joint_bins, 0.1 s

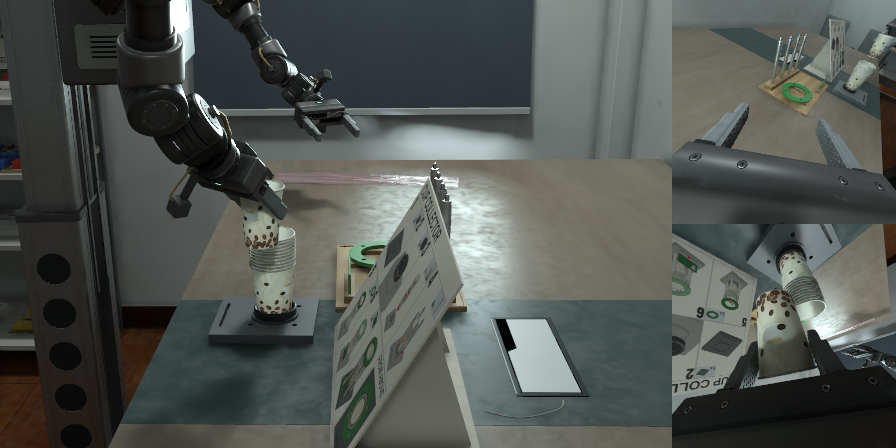R joints -46 115 -40 137 35 0 49, 285 -362 243, 42 58 -70, -79 62 4, 60. L joints 54 74 -110 101 16 33 -127, 427 324 194, 40 -86 -31, -91 -42 2, 88. Torso joints 845. Base. Camera 352 -1556 625, 4 94 -33, 100 -4 -1

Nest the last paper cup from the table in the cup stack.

119 121 158 131 104 120 130 137 127 127 128 127 129 128 128 204 129 128 128 128
